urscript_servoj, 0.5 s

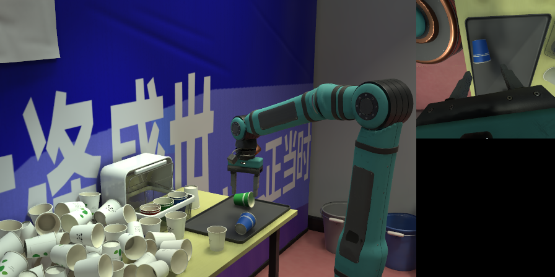R joints 30 -11 122 1 70 57, 463 -224 856, 0 2 -100, 100 6 1, 65. Camera -174 1451 1462, 41 -88 -23, -91 -42 0
servoj([0.5188, -0.1914, 2.1232, 0.0224, 1.2152, 0.9868])
rq_move(105)

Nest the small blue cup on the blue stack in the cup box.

servoj([0.5528, -0.1848, 2.1620, 0.0332, 1.1827, 1.0343])
